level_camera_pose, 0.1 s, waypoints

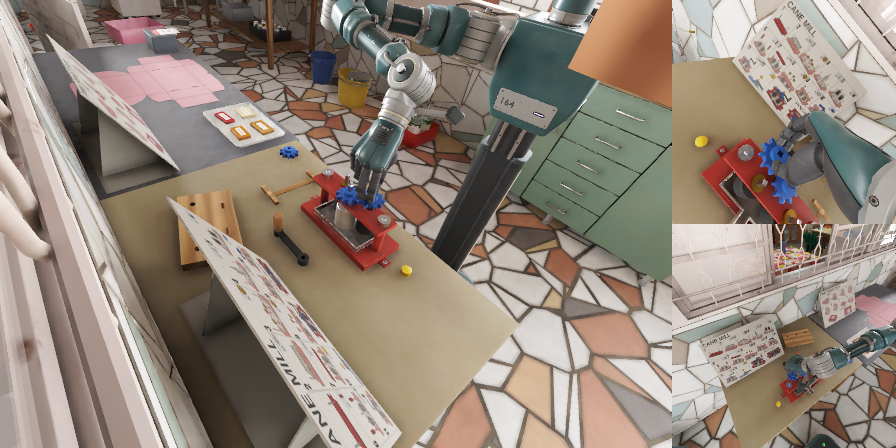R 121 414 516, -1 100 0, -54 0 -84, 20, tips 15 29 124, 23 65 125, 6 64 125, -10 42 56, -22 41 51. Base. Camera 592, 8 71 70, 99 -11 0
R530603379499600500446500416020t500500500i500500500m500500500r500500500l500500500 B500500500

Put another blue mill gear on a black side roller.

R534604388499600500461500408005t502520494i499492498m499490495r500499500l501499501 B501499500
